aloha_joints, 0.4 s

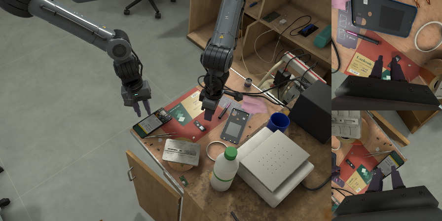R joints 105 1 -127 90 -44 5 9, 511 43 856, 19 16 -97, -14 -97 -19, 26. L joints 90 36 -115 77 -65 5 2, 557 290 804, 1 0 -100, 77 -64 1, 24. Torso joints 374. Camera 1137 -33 1696, -58 15 -80, 26 97 -1
[1.573, 0.636, -2.007, 1.342, -1.142, 0.095, 0.034, 0.26, 1.838, 0.018, -2.219, 1.569, -0.765, 0.081, 0.166, 0.28, 0.374]

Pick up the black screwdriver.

[1.561, 0.717, -1.948, 1.391, -1.187, 0.056, 0.285, 0.23, 1.882, 0.060, -2.236, 1.654, -0.636, 0.009, -0.071, 0.28, 0.374]
